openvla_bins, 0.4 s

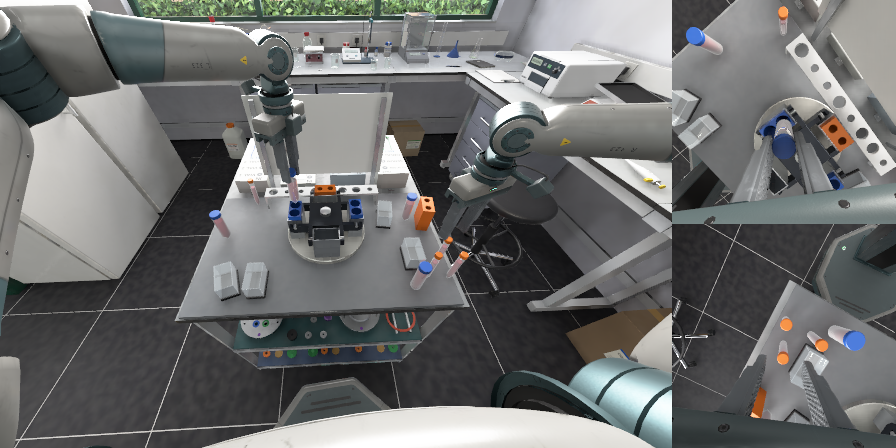R 298 15 566, 0 66 75, -92 29 -25, 50. L -122 -134 602, 0 66 75, 46 -66 59, 29. Base. Camera 600, 0 -66 -75

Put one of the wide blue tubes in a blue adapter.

129 131 131 128 128 128 100 128 128 128 128 128 128 1 128 128 128
